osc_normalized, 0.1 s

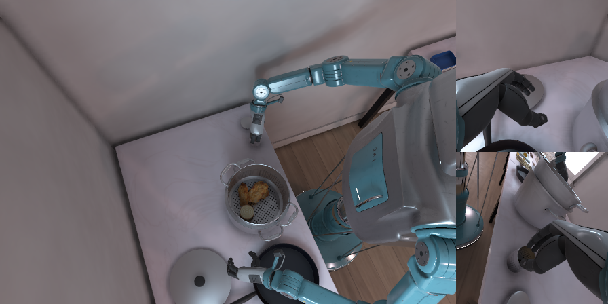R 439 -259 71, -1 0 -100, 13 99 0, 27, tips 15 26 124, 21 68 125, 4 68 126. L 475 250 130, 27 -56 -78, -90 -43 0, 59, tips 15 -10 124, 21 -84 125, 4 -84 125. Base. Camera 513 338 1380, 3 -36 -93, -100 -8 0

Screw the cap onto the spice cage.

[0.007, -0.012, 0.057, 0.000, 0.000, -0.028, 0.44, 0.000, 0.000, 0.000, 0.000, 0.000, 0.000, 0.000, 0.000, 0.000, 0.000, 0.000, 0.000, 0.000, 0.000, 0.000, -0.22, 0.000, 0.000, 0.000, 0.000, 0.000, 0.000, 0.000, 0.000, 0.000, 0.000, 0.000, 0.000]
